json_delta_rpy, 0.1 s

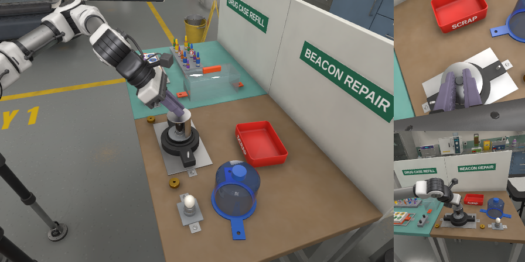R 698 -235 912, 56 -29 -78, -46 -89 0, 13. Camera 481 -725 1322, 36 64 -68, 88 -48 1

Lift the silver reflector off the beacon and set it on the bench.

{"arm": {"position": {"x": 0.1, "y": 0.3, "z": 12.5}, "grip": 0.07}}
